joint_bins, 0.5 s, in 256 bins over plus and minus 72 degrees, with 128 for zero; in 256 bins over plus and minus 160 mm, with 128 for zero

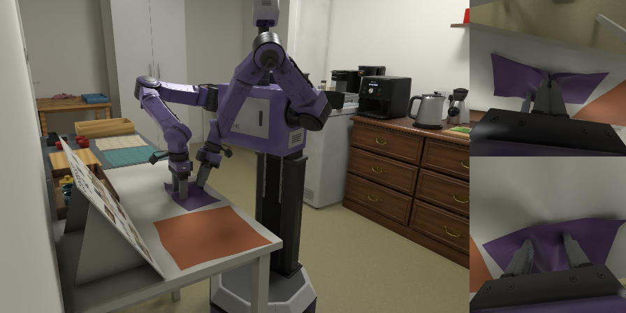R joints 105 30 63 112 -62 -80 -59, 421 -70 17, 0 0 -100, -34 -94 0, 56. L joints 140 -8 52 126 -83 -42 123, 347 -44 39, 37 -12 -92, 30 95 0, 5. Torso joints 659. Base. Camera 1108 788 503, -72 -63 -31, -66 75 1

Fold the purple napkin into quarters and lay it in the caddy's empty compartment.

128 128 128 128 128 128 128 88 128 128 128 128 128 128 128 16 128 128 128 128
